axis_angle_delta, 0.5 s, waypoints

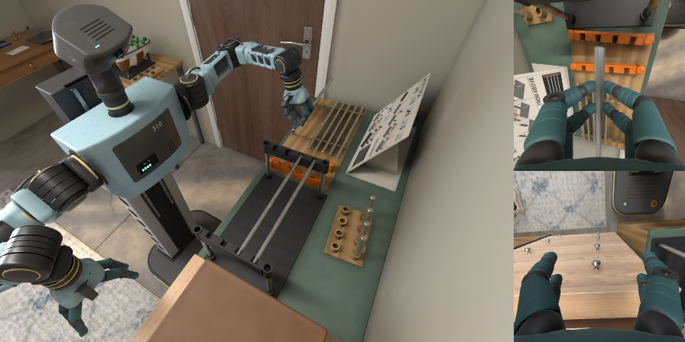R 302 -340 255, 0 0 -100, 0 100 0, 112, tips 19 -66 131, 19 66 131, -19 66 131, -19 -66 131. L 379 440 223, 25 2 -97, -97 -6 -26, 6, tips 19 11 130, 19 -11 130, -19 -11 131, -19 11 131. Base. Camera 707 -274 835, -41 52 -75, 83 55 -7

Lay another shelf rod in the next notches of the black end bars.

right position: 0.0 0.0 0.0; rotation: 0.77 -0.64 0.01 0.1; thumb: 0.0 0.0 0.0; index: 0.0 0.0 0.0; middle: 0.0 0.0 0.0; ring: 0.0 0.0 0.0
left position: 3.1 -20.9 1.7; rotation: -0.92 -0.39 -0.02 0.5; gripper: 0.0; thumb: 0.0 -1.3 -0.5; index: 0.0 2.0 -1.1; middle: 0.0 2.2 -1.2; ring: 0.0 -2.3 -1.2
base: 0.0 0.0 0.0
